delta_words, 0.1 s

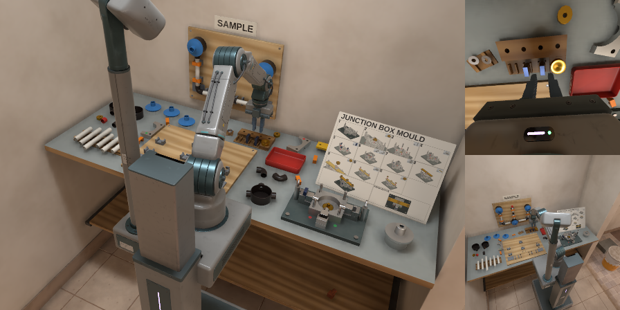R 146 928 1498, 0 100 -1, 91 -1 -42, 22. Base. Camera 1868, 2 58 81, 100 -4 0

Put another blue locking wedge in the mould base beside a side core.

R right 1 down 10 tipaway 0 B500500500
